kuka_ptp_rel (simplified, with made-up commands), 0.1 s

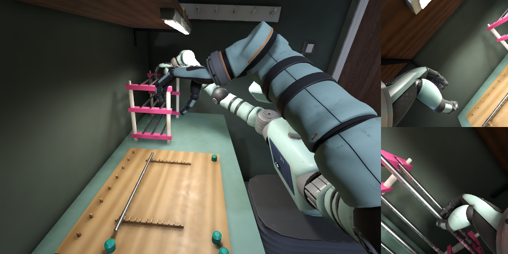R joints 103 72 -14 50 87 -90 17, 726 -500 318, 41 0 -91, 91 1 41, 8, tips 12 32 105, 18 53 106, 4 52 105. L joints 154 84 -78 111 113 -93 83, 541 169 385, 42 -7 -90, -89 16 -43, 40, tips 13 -11 105, 17 -64 105, 4 -65 106. Torso joints 73. Base. Camera 483 554 512, 4 -90 -42, -100 -6 4

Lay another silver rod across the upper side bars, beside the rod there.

R: PTP_REL {A1 -0.66, A2 0.06, A3 0.17, A4 0.34, A5 0.04, A6 0.37, A7 -0.03}
R: GRIP(0.0)
L: GRIP(40.6)
